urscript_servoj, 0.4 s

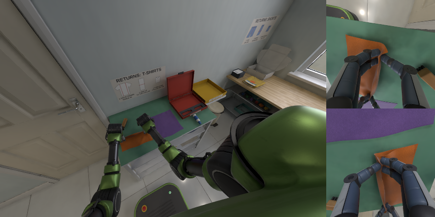R joints -15 13 90 -12 -68 -161, 586 -103 808, -5 0 -100, -100 5 5, 0, tips 0 -8 142, 12 8 144, -12 8 144. L joints -17 15 87 -14 -68 -157, 595 85 809, -6 0 -100, 100 8 -6, 0, tips 0 8 143, 12 -9 145, -12 -9 145. Torso joints 612. Base. Camera 104 -34 1615, 60 -29 -75, -43 -90 0
servoj([-0.2669, 0.2207, 1.5756, -0.2089, -1.1807, -2.8036]) # right
rq_move(255) # right
set_thumb([0.000, -0.008, 0.142]) # right
set_index([0.012, 0.008, 0.144]) # right
set_middle([-0.012, 0.008, 0.144]) # right
servoj([-0.3032, 0.2634, 1.5202, -0.2518, -1.1882, -2.7363]) # left
rq_move(255) # left
set_thumb([0.000, 0.008, 0.143]) # left
set_index([0.012, -0.009, 0.145]) # left
set_middle([-0.012, -0.009, 0.145]) # left
set_torso([0.612])
set_base([0.000, 0.000, 0.0000])

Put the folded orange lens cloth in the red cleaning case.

servoj([-0.2454, 0.3366, 1.4649, -0.1961, -1.1819, -2.8259]) # right
set_thumb([0.000, -0.004, 0.141]) # right
set_index([0.012, 0.005, 0.144]) # right
set_middle([-0.012, 0.005, 0.144]) # right
servoj([-0.2771, 0.3799, 1.4051, -0.2357, -1.1838, -2.7628]) # left
set_thumb([0.000, 0.003, 0.142]) # left
set_index([0.012, -0.004, 0.143]) # left
set_middle([-0.012, -0.003, 0.143]) # left
set_base([0.000, 0.000, -0.0002])
